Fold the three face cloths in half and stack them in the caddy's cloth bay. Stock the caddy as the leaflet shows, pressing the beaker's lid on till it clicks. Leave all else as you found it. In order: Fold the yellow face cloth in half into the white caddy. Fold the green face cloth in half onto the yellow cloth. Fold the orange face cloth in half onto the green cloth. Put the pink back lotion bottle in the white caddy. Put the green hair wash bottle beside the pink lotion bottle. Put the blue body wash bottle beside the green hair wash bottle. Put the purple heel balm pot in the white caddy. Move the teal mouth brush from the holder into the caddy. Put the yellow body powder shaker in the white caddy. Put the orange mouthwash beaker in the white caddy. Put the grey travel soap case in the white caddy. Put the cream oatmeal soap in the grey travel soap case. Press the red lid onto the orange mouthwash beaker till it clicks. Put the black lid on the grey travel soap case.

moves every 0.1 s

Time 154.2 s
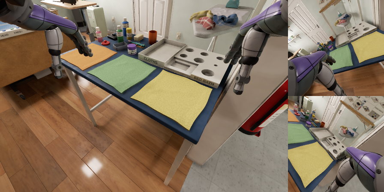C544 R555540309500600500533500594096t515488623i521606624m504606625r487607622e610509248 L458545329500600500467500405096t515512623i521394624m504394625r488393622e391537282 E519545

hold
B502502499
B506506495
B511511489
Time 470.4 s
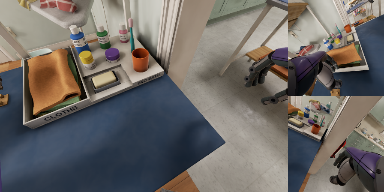C556 R567558293500600500479500598034t515522624i521571626m504571625r488572622e625525218 L398564296501600500446501416035t515478624i524428625m506428625r490460566e380553214 E508556

L455505472499488501500e512510473
L456505473499488501500
L456505473499488500500
L455505473500488500500
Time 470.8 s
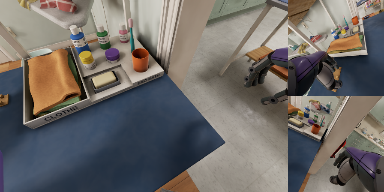C555 R569557295500600500478500598034t515522624i521571626m504571625r488572622e628523220 L381565286501600500462500408036t515479624i524428625m506428625r490460566e387555205 E508556

L458505473500488501500
L461505473499488501500
L467506474499488501500
L472507474500489501500
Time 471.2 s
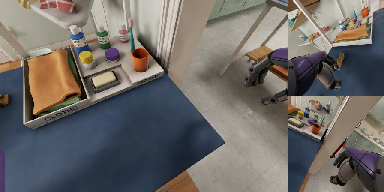C555 R569557295500600500478500598034t515522624i521571626m504571625r488572622e628523220 L365567274500600500478500402036t515479624i524428625m506428625r490460566e391557199 E508556

L476507473500489501500
L479507473500490500500
L480507474499490500500
L481507475500490500500
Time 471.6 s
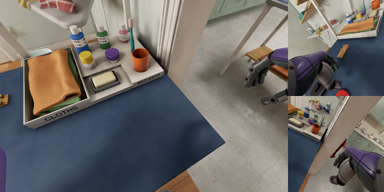C555 R569557295500600500478500598034t515522624i521571626m504571625r488572622e628523220 L356570263500600500493500400036t515479624i524428625m506428625r490460566e395558194 E508556

L483507477500490500500
L484508479500491501500
L487509484499494501500
L491510489499497500500
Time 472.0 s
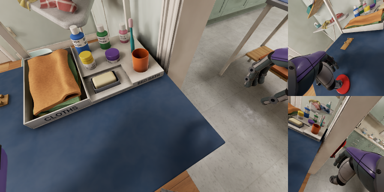C555 R569557295500600500478500598034t515522624i521571626m504571625r488572622e628523220 L349574254500600500505500400036t515479624i524428625m506428625r490460566e398560190 E508556

L495510494
L497510496
L498509498
L499509499
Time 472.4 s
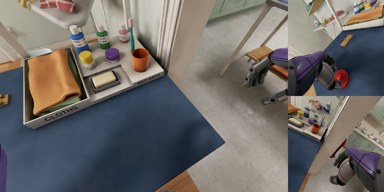C555 R569557295500600500478500598034t515522624i521571626m504571625r488572622e628523220 L348578252500600499506499400036t515479624i524428625m506428625r490460566e399561190 E508556

L499509499
L500508500
L500505500
hold
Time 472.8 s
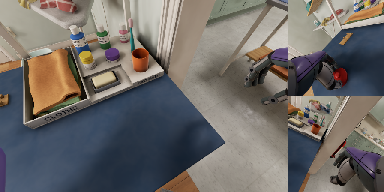C555 R569557295500600500478500598034t515522624i521571626m504571625r488572622e628523220 L348581252500600500506500400036t515479624i524428625m506428625r490460566e400562190 E508556

hold
hold
L500500500t500495500i500505500m500504500
L500501500
Li500505500m500505500
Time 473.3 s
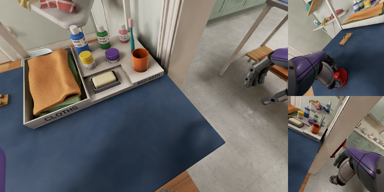C555 R569557295500600500478500598034t515522624i521571626m504571625r488572622e628523220 L348581252500600500506500400028t515475624i524431625m506432625r490460566e400562190 E508556

Lt500496500i500505500m500505500
Li500505500
Lt500497500i500505500m500505500
Lt500497500i500506500m500505500
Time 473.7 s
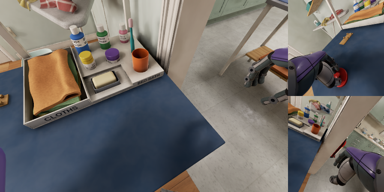C555 R569557295500600500478500598034t515522624i521571626m504571625r488572622e628523220 L348581252500600500506500400020t515471624i524436626m506438625r490460566e400562190 E508556

Lt500497500i500506500m500505500
L500501500500500500500t500496500i500507499m500505500
Lt500501500i500508499m500505500
Lm500505500
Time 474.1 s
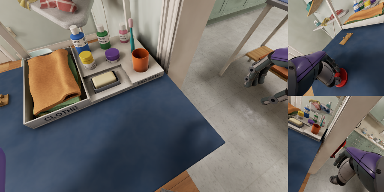C555 R569557295500600500478500598034t515522624i521571626m504571625r488572622e628523220 L348581253500600500506500400013t515470624i524443626m506443626r490460566e400562190 E508556

Lt500497499i499501499m500501499
L500501499t501488497i499502498m500502498r500500498
Lt501482495i498504498m499504497r500500497
Lt502482495i498507498m499507497r500500497
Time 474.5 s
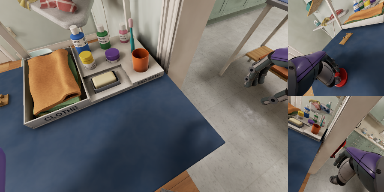C555 R569557295500600500478500598034t515522624i521571626m504571625r488572622e628523220 L348581252500600500506500400010t515468624i524442625m506443625r490460564e400562190 E508556

Li498508497r500500497
Lt502485495r500500497
L499498500i499509497r500500497
L500494501r500500497
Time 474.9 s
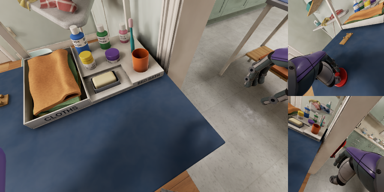C555 R569557295500600500478500598034t515522624i521571626m504571625r488572622e628523220 L347581252500600500506500400009t515467624i524442625m506443625r490460560e400562190 E508556

L501490502
L502487502r500499497
L502486503
L501486503
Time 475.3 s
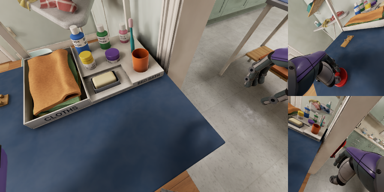C555 R569557295500600500478500598034t515522624i521571626m504571625r488572622e628523220 L348575253500600500506500400009t515467624i524442625m506444625r490459557e399560190 E508556

L501491502r500499499
hold
hold
L500500500
L502499502500501500500
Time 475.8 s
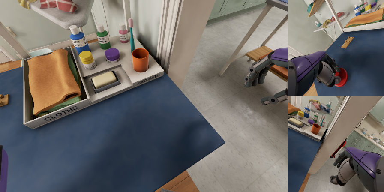C555 R569557295500600500478500598034t515522624i521571626m504571625r488572622e628523220 L348574254500600500506500400009t515467624i524442625m506444625r490458556e398559190 E508556

L510494512500504500500
L519488523500508500500
L525485530500510500500
L526485530500511500500
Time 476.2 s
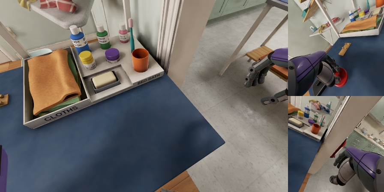C555 R569557295500600500478500598034t515522624i521571626m504571625r488572622e628523220 L356569263500600500495500400009t515467624i524442625m506444625r490458556e395558193 E508556

L527487530500511500500
L529488530500510500500
L532490529500510500500
L536491528501510499500
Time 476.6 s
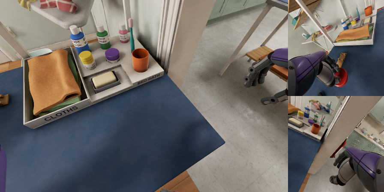C555 R569557295500600500478500598034t515522624i521571626m504571625r488572622e628523220 L369564275499600499480499402009t515467624i524442625m506444625r490458556e391556198 E508556

L539493528501510499500
L541494528501509500500
L542495528500509500500
L541495528500510499500
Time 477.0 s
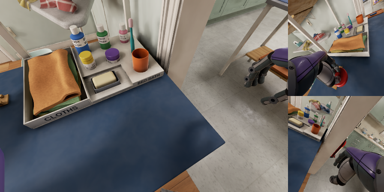C555 R569557295500600500478500598034t515522624i521571626m504571625r488572622e628523220 L386562287499600500466499406009t515467624i524442625m506444625r490458556e387554204 E508556

L541495528500510499500
L541495528500510499500t500486496r500499499
L542495528501510500500
L541495527501509500500
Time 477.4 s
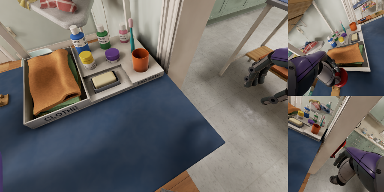C555 R569557295500600500478500598034t515522624i521571626m504571625r488572622e628523220 L403560299499600500453499412009t515467624i524443625m506444625r490457555e382549215 E508556

L542495526501509499500
L542495525500509499500
L544495523500509500500
L545496520501509500500
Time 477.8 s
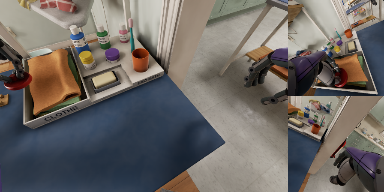C555 R569557295500600500478500598034t515522624i521571626m504571625r488572622e628523220 L421558309499600499442499418009t515467624i524443625m506444625r490457555e377541228 E508556

L546496518501508499500
L546496517501508499500
L546495516500508499500
L545496515500508500500
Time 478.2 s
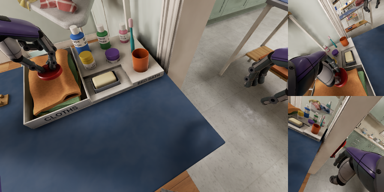C555 R569557295500600500478500598034t515522624i521571626m504571625r488572622e628523220 L440556316500600499433499426009t515467624i524443625m506444625r490457555e376529243 E508556

L545496516501508500500
L546496516501508499500t502485495i497509497
L546495516501508499500e516470541
L546495516501508499500
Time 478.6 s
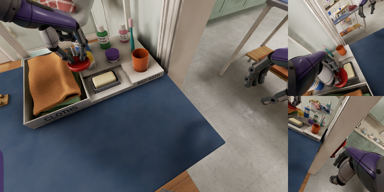C555 R569557295500600500478500598034t515522624i521571626m504571625r488572622e628523220 L459554322499600500425499434009t515467624i523442625m506444625r490457555e381514260 E508556

L545496516500508499500
L544497517501507499500
L543498517502506500500
L540499517503504500500
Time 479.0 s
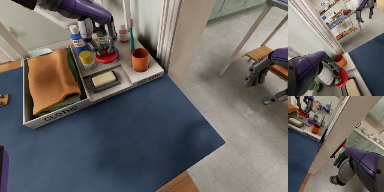C556 R567558293500600500479500598034t515522624i521571626m504571625r488572622e625525218 L476555327499600501418500442009t515467624i523442626m506444625r490457555e390505275 E508556

L539499517503503501500e529486530
L537499517503502501500e529490528
L534500516503502501500
L530501514504502500500
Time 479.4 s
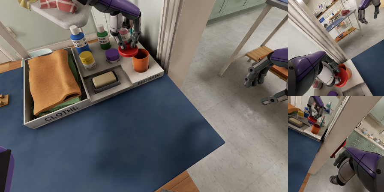C555 R569557295500600500478500598034t515522624i521571626m504571625r488572622e628523220 L492554336497600504417500444009t515467624i523442626m506444625r490457555e405499288 E508556

L523503510
L516504508
L510505506500500500500
L507505504
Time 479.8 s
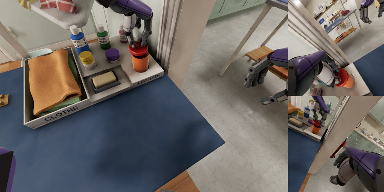C555 R569557295500600500478500598034t515522624i521571626m504571625r488572622e628523220 L499555339497600506416501445009t515467624i523442626m506444625r490457555e411498293 E508556

L504504502
hold
hold
hold
L500501500499500499500t500485495i499510496
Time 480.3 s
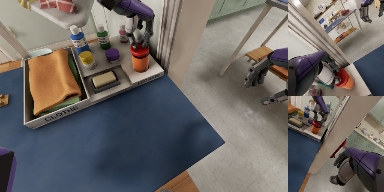C555 R569557295500600500478500598034t515522624i521571626m504571625r488572622e628523220 L499556339497600506416501445009t515467624i523442626m506444625r490457555e412498293 E508556

L500502501498500499500
L500503501497500498500
L500503500497500498500
L500503500496500498500
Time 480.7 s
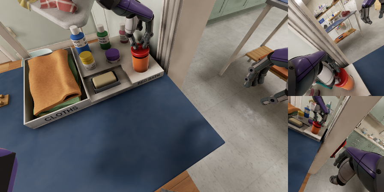C555 R569557295500600500478500598034t515522624i521571626m504571625r488572622e628523220 L499557339500600502417501445009t514467624i524443625m506444625r490457555e412499294 E508556

L500503500
L500502501498500499500
hold
hold
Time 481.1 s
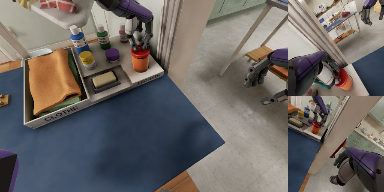C555 R569557295500600500478500598034t515522624i521571626m504571625r488572622e628523220 L499558339501600499416501445009t514467624i524443625m506444625r490457555e412500294 E508556

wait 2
L500501499
L500502499
L500502500t502485495
L500502500
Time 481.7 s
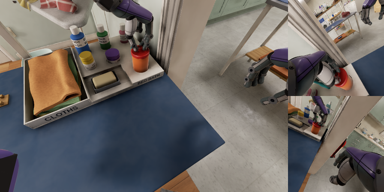C555 R569557295500600500478500598034t515522624i521571626m504571625r488572622e628523220 L499559339501600499416501445009t514467624i524443625m506444625r490457555e412500294 E508556

L500503500
L500503500
L500503500
L500504500
L500500500
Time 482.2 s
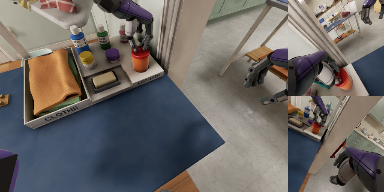C555 R569557295500600500478500598034t515522624i521571626m504571625r488572622e628523220 L500559339501600499416501445009t514468624i524443625m506444625r490457555e412501294 E508556

hold
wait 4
L500501500
L500504500
L500507500
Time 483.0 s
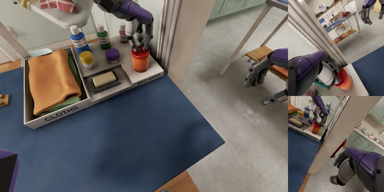C555 R569557295500600500478500598034t515522624i521571626m504571625r488572622e628523220 L500559339501600499416501445009t514468624i524443625m506444625r490457555e412501294 E508556

L499509500
L499510500
L499510500
L499511500t503485495
Lt502484495i498507497
L499512500
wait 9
L499513500
L499515500
L499517500
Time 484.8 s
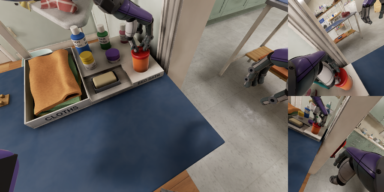C555 R569557295500600500478500598034t515522624i521571626m504571625r488572622e628523220 L500560340502600500416501445009t514467623i524443625m505444625r490457555e412501295 E508556

L499518500
L499519500
hold
hold
hold
hold
hold
hold
L499520500
hold
L499519500
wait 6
L499520500
hold
L499519500
hold
hold
hold
L500509501
L499515500
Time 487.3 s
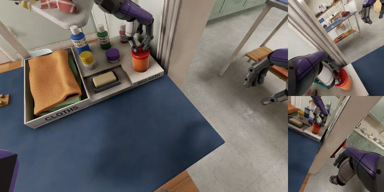C555 R569557296500600500478500598034t515522624i521571626m504571625r488572622e628523220 L500559340501600499416500445009t514468623i524443625m505444625r490457555e413500295 E508556

L499516500
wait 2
L499514500
L499512500
L499510500
L498508499
L498506499
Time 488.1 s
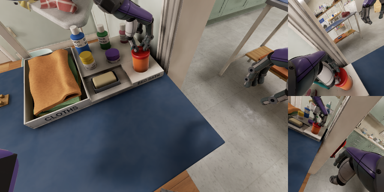C555 R569557295500600500478500598034t515522624i521571626m504571625r488572622e628523220 L500559339501600500416501445009t515467623i524442625m505443625r490457555e412500295 E508556

L499505500
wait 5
L499503500
L499502500
L499500500
L499499500
L500497500
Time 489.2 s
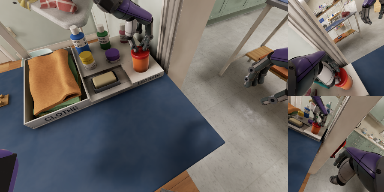C555 R569557295500600500478500598034t515522624i521571626m504571625r488572622e628523220 L499559339501600499416500445009t515467624i524442625m505443625r490457555e412500294 E508556

L500496500
hold
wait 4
L500501500
L500503501
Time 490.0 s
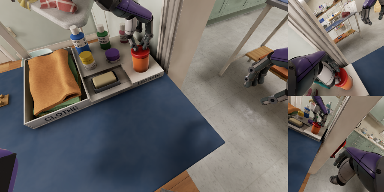C555 R569557295500600500478500598034t515522624i521571626m504571625r488572622e628523220 L499558339501600499416501445009t515467624i524442625m505443625r490457555e412500294 E508556

L501503501
hold
L500501500
hold
hold
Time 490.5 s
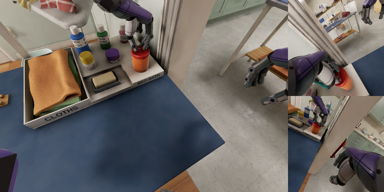C555 R569557295500600500478500598034t515522624i521571626m504571625r488572622e628523220 L499559340501600499416501445009t515467624i524442625m505444625r490457555e412500294 E508556

hold
L500503500
hold
L500504500
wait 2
L499502500
L500502501
hold
L501501499
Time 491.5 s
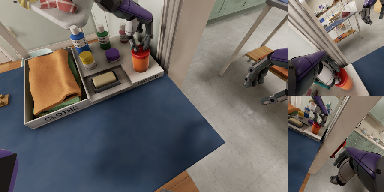C555 R569557295500600500478500598034t515522624i521571626m504571625r488572622e628523220 L500559340501600499416501445009t515467624i524442625m505444625r490457555e412500294 E508556

L500501498
hold
L499500499
L498501500
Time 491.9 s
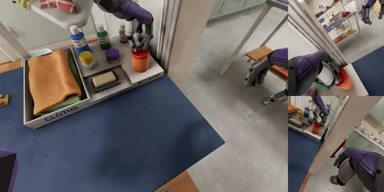C555 R569557295500600500478500598034t515522624i521571626m504571625r488572622e628523220 L499559339501600499416500445009t515467624i524442625m505444625r490457555e412500294 E508556

L499502501
L500503501
L500503500
hold
L500503501
L499502502
